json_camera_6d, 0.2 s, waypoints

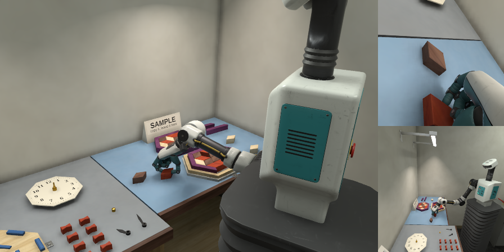R -89 192 1356, -2 92 40, -98 -10 18, 19, tips 16 22 106, 17 69 107, 6 43 72, -10 41 64, -21 39 58. Base. Camera 730, 2 -92 -39
{"arm": {"position": [-0.089, 0.192, 1.356], "rotation": [-0.207, 0.383, -0.901, -0.978, -0.101, 0.181], "gripper": 0.019, "thumb": [0.016, 0.022, 0.106], "index": [0.017, 0.069, 0.107], "middle": [0.006, 0.043, 0.072], "ring": [-0.010, 0.041, 0.064], "little": [-0.021, 0.039, 0.058]}, "base": [0.000, 0.000, 0.000]}

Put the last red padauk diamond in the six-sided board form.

{"arm": {"position": [-0.088, 0.174, 1.349], "rotation": [-0.207, 0.383, -0.900, -0.978, -0.101, 0.181], "gripper": 0.004, "thumb": [0.018, 0.028, 0.104], "index": [0.018, 0.062, 0.105], "middle": [0.006, 0.043, 0.069], "ring": [-0.010, 0.041, 0.061], "little": [-0.020, 0.040, 0.055]}, "base": [0.000, 0.000, 0.000]}
